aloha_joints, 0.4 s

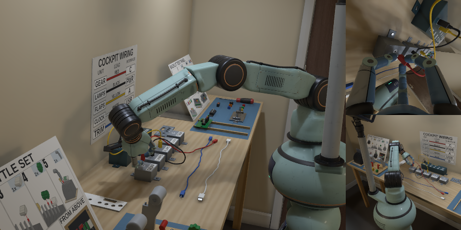R joints -40 70 46 -36 95 139, 521 265 84, 1 -72 -69, -1 -69 72, 18, tips 0 -25 147, 12 5 145, -12 4 145. Torso joints 318. Base. Camera 95 1558 636, 24 -93 -29, -96 -27 7
[-0.701, 1.218, 0.797, -0.635, 1.657, 2.429, 0.12, 0.000, -0.025, 0.147, 0.012, 0.005, 0.145, -0.012, 0.004, 0.145, 0.318, 0.000, 0.000, 0.000]

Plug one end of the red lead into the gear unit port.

[-0.698, 1.211, 0.838, -0.635, 1.628, 2.447, 0.02, 0.000, -0.024, 0.147, 0.002, 0.004, 0.141, -0.002, 0.003, 0.141, 0.319, 0.000, 0.000, 0.000]
